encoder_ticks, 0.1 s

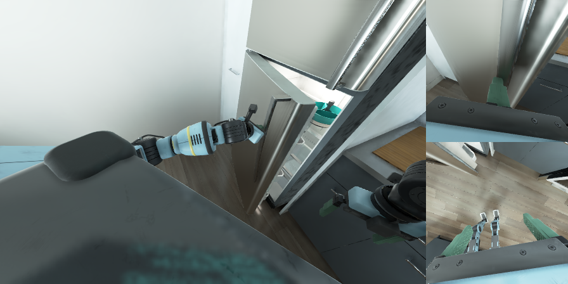R joints 70 45 -60 120 76 -107 67, 380 -206 1015, 0 0 -100, 0 -100 0, 110. L joints 57 32 -55 103 12 -55 -139, 613 124 1041, 88 -25 -41, -33 -93 -13, 0. Torso joints 511. Base. Head 32 45. Camera 91 44 1438, 60 37 -71, 53 -85 0
2843,2561,1364,3414,2910,834,2816,110,2693,2416,1420,3221,2180,1426,461,0,511,0,0,2048,2411,2559

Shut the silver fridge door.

2843,2561,1364,3413,2911,834,2815,110,2732,2339,1397,3126,2181,1458,446,0,511,0,0,2048,2410,2559
